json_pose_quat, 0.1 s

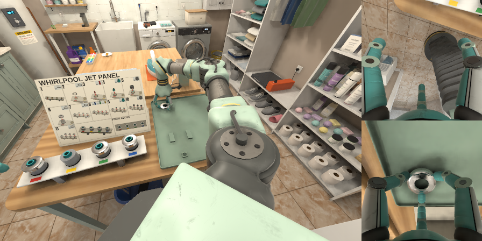R 483 -592 21, 0 0 -100, -24 97 0, 53, tips 0 -34 146, 29 17 146, -30 17 146. L 483 88 261, 0 0 -100, 0 -100 0, 142, tips 0 82 147, 71 -41 147, -71 -41 147. Base. Head -59 45. Camera 68 -72 557, 36 -61 -71, -86 -51 0
{"right": {"position": [0.483, -0.592, 0.021], "rotation": [0.001, -0.120, 0.993, -0.001], "gripper": 0.053, "thumb": [0.000, -0.034, 0.146], "index": [0.029, 0.017, 0.146], "middle": [-0.030, 0.017, 0.146]}, "left": {"position": [0.483, 0.088, 0.261], "rotation": [0.001, -1.000, -0.001, 0.001], "gripper": 0.142, "thumb": [0.000, 0.082, 0.147], "index": [0.071, -0.041, 0.147], "middle": [-0.071, -0.041, 0.147]}, "base": [0.000, 0.000, 0.000], "head": [-1.034, 0.785]}

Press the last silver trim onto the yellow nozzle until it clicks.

{"right": {"position": [0.478, -0.587, 0.048], "gripper": 0.038, "thumb": [0.000, -0.018, 0.141], "index": [0.009, 0.005, 0.139], "middle": [-0.010, 0.006, 0.138]}, "left": {"rotation": [0.000, -1.000, 0.000, 0.001]}}
